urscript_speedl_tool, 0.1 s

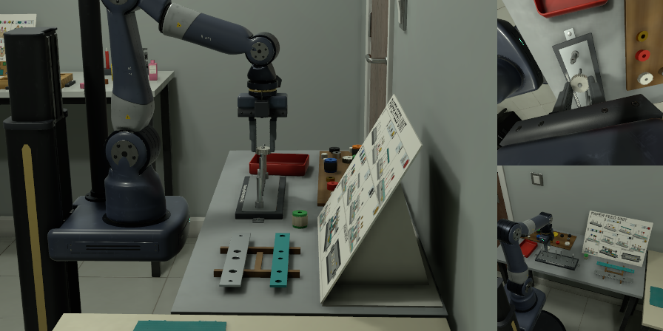R 24 463 1845, -1 100 0, 100 1 -7, 31. Base. Camera 570, -1 27 96, 100 2 0

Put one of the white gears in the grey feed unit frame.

speedl(in_tool([0.006, -0.005, 0.114, 0.00, 0.00, 0.00]), a=5)
rq_move(255)
set_base([0.000, 0.000, 0.00])
